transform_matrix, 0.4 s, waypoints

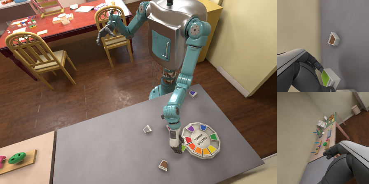R 465 -174 406, 32 94 -14, 92 -34 -19, 96, tips 15 -12 123, 21 106 124, 4 106 125. L 492 579 78, -29 48 -83, -86 -51 1, 25, tips 15 -18 124, 15 -73 125, 7 -44 65. Base. Camera 733 652 867, -29 -54 -79, -80 59 -11
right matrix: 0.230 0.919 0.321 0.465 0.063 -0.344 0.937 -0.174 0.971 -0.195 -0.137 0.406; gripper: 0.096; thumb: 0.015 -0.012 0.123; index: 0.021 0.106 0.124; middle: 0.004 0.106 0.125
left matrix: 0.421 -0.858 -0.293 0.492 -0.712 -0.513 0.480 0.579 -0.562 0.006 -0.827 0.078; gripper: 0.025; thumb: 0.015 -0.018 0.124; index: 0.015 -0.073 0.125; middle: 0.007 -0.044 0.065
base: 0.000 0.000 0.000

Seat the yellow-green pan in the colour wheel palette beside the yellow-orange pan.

right matrix: 0.228 0.919 0.322 0.465 0.064 -0.344 0.937 -0.175 0.971 -0.193 -0.138 0.407
left matrix: 0.191 -0.973 -0.133 0.457 -0.804 -0.232 0.547 0.597 -0.563 0.003 -0.827 0.082; gripper: 0.011; thumb: 0.016 -0.029 0.122; index: 0.016 -0.063 0.123; middle: 0.007 -0.045 0.063
